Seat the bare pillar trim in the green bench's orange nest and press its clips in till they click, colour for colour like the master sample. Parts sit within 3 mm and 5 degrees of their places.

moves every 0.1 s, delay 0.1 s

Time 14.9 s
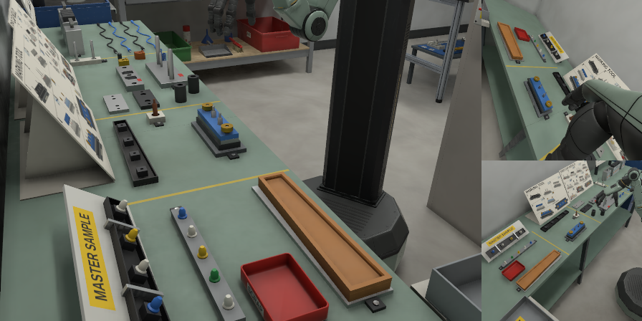C528 R499573580500600500446500416115t519487648i527625649m505626650r484626645e555584635

hold
Rm500498500
Ri497500500m500477498r500488501
Ri495500500m501448482r500451492
Ri493500499m502436455r502430465
Rm502454450r503441438
Rm502480465r504473445
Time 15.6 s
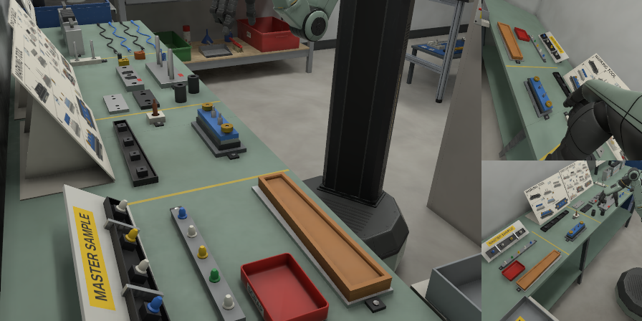C528 R499573580500600500446500416083t519487647i520622650m507557609r486554610e555584635

Rm501496486
Rm500498492r500500491
Rm500500494
B500500503
B500500510
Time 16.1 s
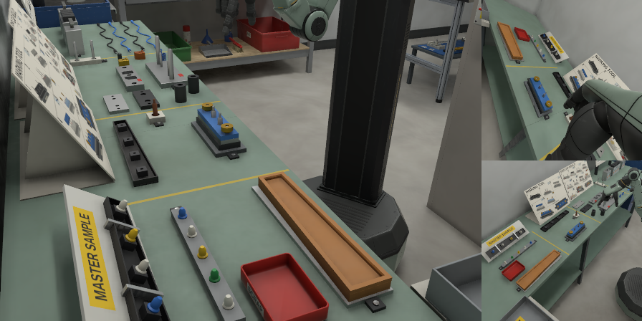C528 R499573580500600500446500416080t520487647i520621650m508553590r487549580e555584635

B500500520
R501500499 B500500530
B500500539
B500500546
B500500552
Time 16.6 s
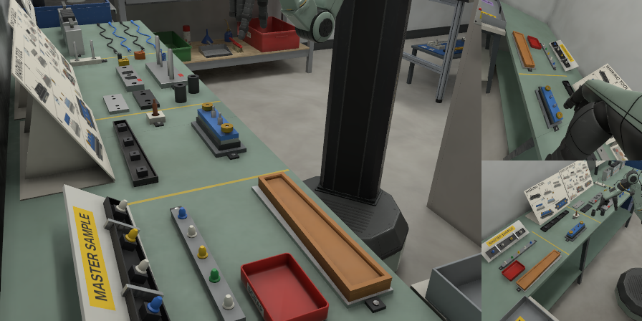C528 R513573567500600500457500410081t520487647i520621650m508553590r487549580e561584629

R501500500 B500500558
B500500561
B500500563
B500500563
B500500561
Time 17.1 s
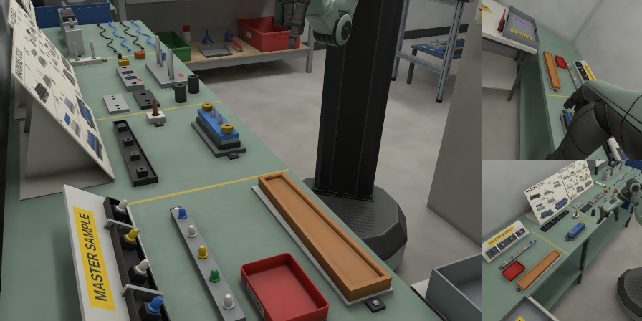C528 R538573549500600500477500403081t520487647i520621650m508553590r487549580e571585620

B500500558
B500500554
B500500548
B500500540
B500500532
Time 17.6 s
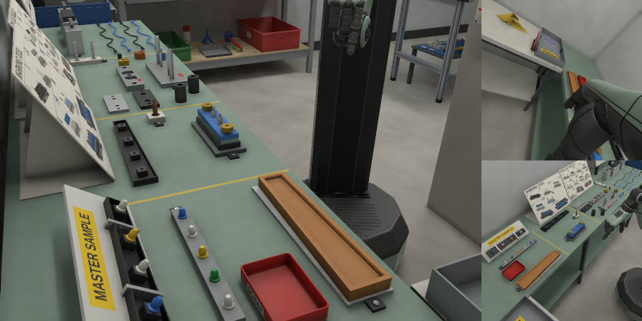C528 R569573537500600500498500400081t520487647i520621650m508553590r487549580e587585613

R499500500 B500500523
B500500513
R498500500 B501500504
B505500500
B511500499
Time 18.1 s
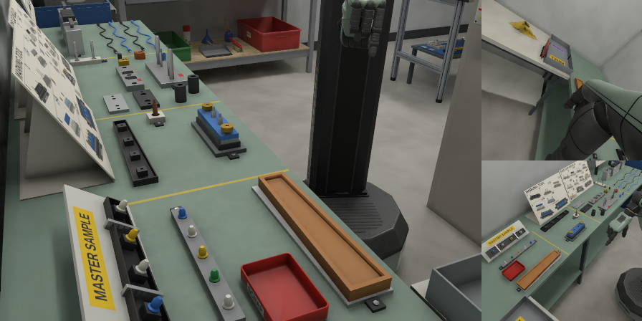C528 R575573535500600500503500400081t520487647i520621650m508553590r487549580e590584612

B519500499
R501501498 B526500500
B531500500
B537500499
B543500499
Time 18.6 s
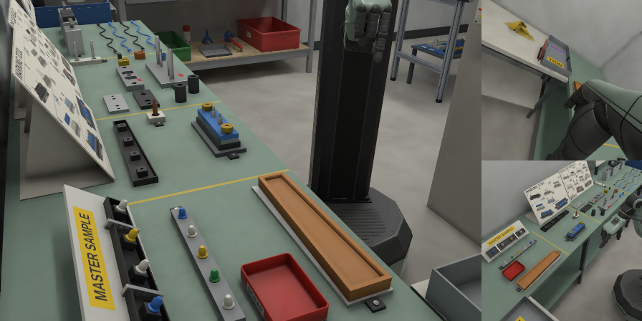C528 R575573519500600500503500400081t520487647i520621650m508553590r487549580e590585596

B548500500
B552500500
B555500500
B558500499
B560500499
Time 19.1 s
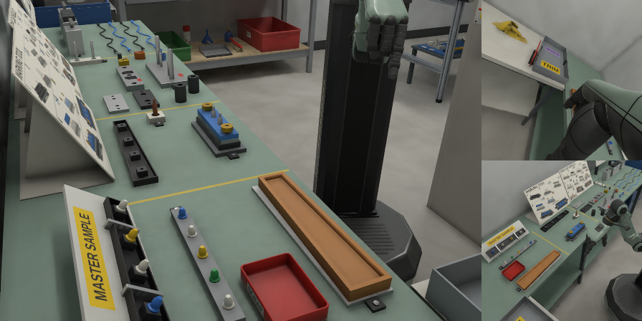C528 R576573490500600500503500400081t520487647i520621650m508553590r487549580e591584567

B562500500
B563500500
B564500499
B562500499
B560500500
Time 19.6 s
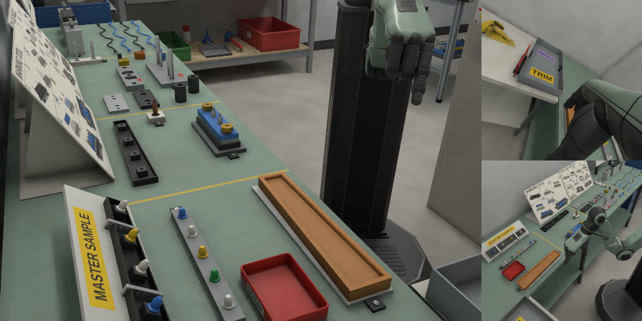C528 R577573455500600500503500400081t520487647i520621650m508553590r487549580e592584532

B559500500
B556500500
B552500499
B548500499
B543500500
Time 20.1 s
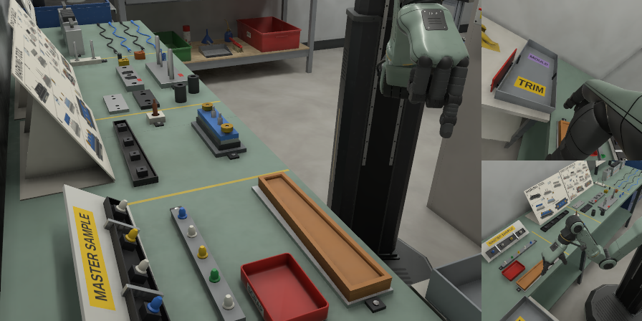C528 R577573427500600500503500400081t520487647i520621650m508553590r487549580e592584507

B537500500
B531500500
B526500500
B519500500
B512500500
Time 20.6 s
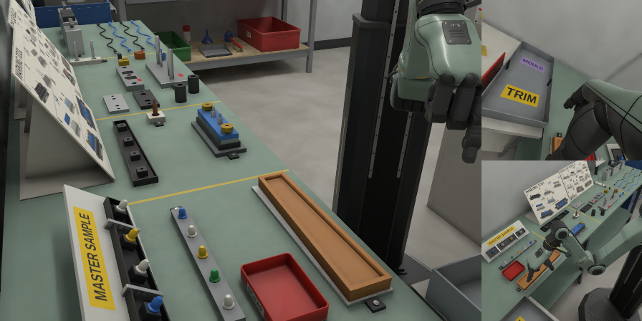C528 R578573409500600500503500400081t520487647i520621650m508553590r487549580e593584487

B506500500
hold
hold
hold
hold
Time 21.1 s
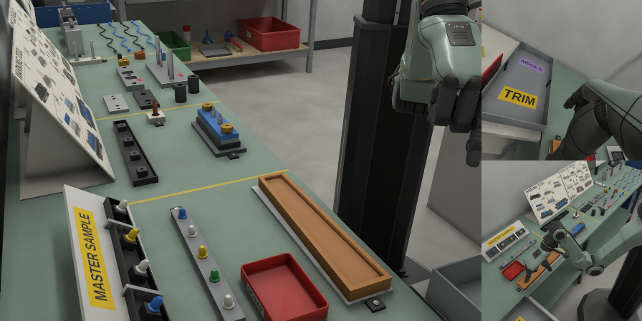C528 R578573408500600500502500400081t520487647i520621650m508553590r487549580e593584484

R491502498500502500500t500501500i499500500
R480503497500504500500t500504501i500496500
R467505497500507499500t500507501i500493500
R457507497499509499500t500510501i500491500
R448509498499510500500t500511501i500491500
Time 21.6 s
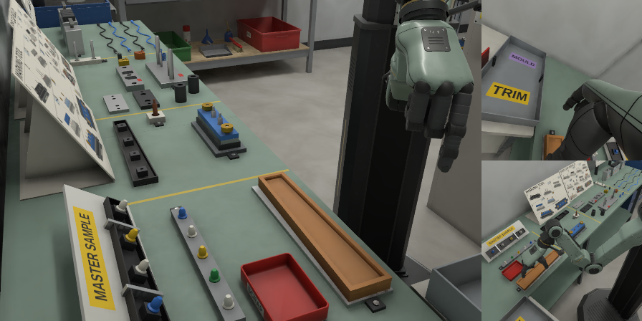C528 R564575406501600500493500400069t520495649i520613650m508553590r487549580e588584485

R442510501499512500500t500511500i500490500
R439511505499513500500t500510500i500489500
R439512508499512501500t500510500i500489500
R439512511499512501500t500510500i500496500
R440512515499512501500t500509500i500496500
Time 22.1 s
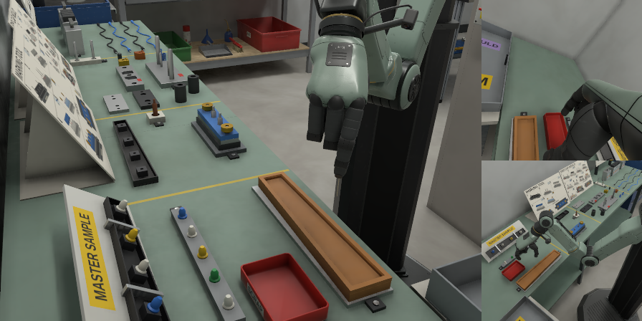C528 R535581408502600499473500404047t520509649i520598650m508553590r487549580e579582488

R441513519499512501500t500505500i501492500m500500499r500500499
R442513522499512501500t500498500i500499500m500499500r499500500
R443512525500512501500t499500500i500501500r500500501
R444511528500512501500t499502500i499503500m500500501r500500501
R445507531500512501500t500503500
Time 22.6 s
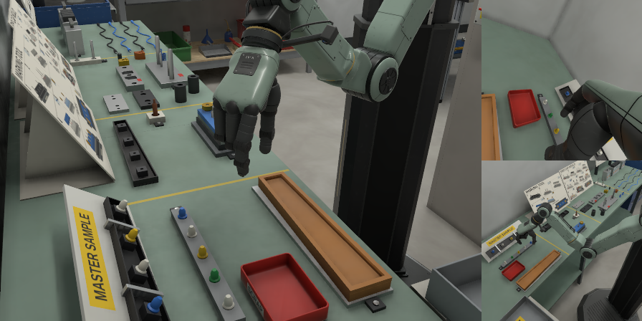C528 R502588420502600498452499412040t519514649i520596650m508552590r486548580e568580494

R447504534500512501500
R449501537500512502500
R451500539500512502500
R453499542500511501500
R455499544500511501500
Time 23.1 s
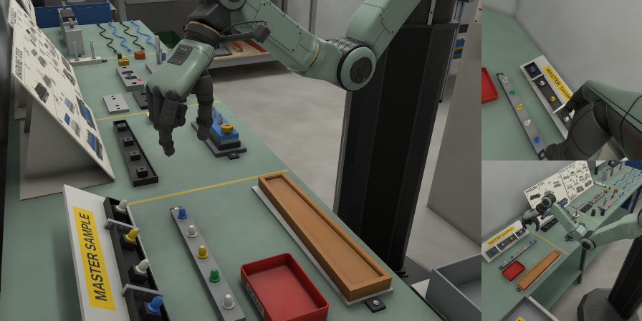C528 R471590443501600497432499426038t520517649i519596650m508552590r487549580e555575503

R458500546500511501500
R460500549500511501500
R463501551501511501500
R465501552501511501500
R468505553501511501500
